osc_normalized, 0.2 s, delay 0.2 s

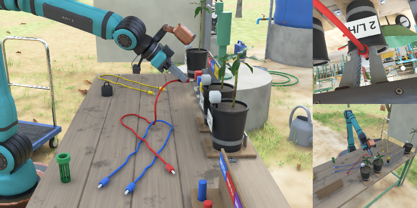R 726 -135 175, 76 -1 -65, 2 100 0, 14. Camera 613 -1231 495, 2 94 -35, 100 -2 -1

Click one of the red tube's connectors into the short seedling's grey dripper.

[0.000, 0.000, 0.000, 0.000, 0.000, 0.000, 1.00]
